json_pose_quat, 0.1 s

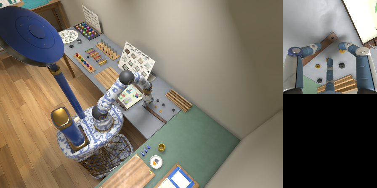R 481 12 887, -1 1 -100, 86 51 0, 49, tips 0 -33 146, 28 17 146, -28 16 146. Base. Camera -32 -663 2186, 33 49 -81, 83 -56 0
{"arm": {"position": [0.481, 0.012, 0.887], "rotation": [0.006, -0.495, -0.869, -0.004], "gripper": 0.049, "thumb": [0.000, -0.033, 0.146], "index": [0.028, 0.017, 0.146], "middle": [-0.028, 0.016, 0.146]}, "base": [0.000, 0.000, 0.000]}

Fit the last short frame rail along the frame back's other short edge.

{"arm": {"position": [0.495, -0.039, 0.884], "rotation": [0.005, -0.561, -0.828, -0.002], "index": [0.029, 0.017, 0.146]}}
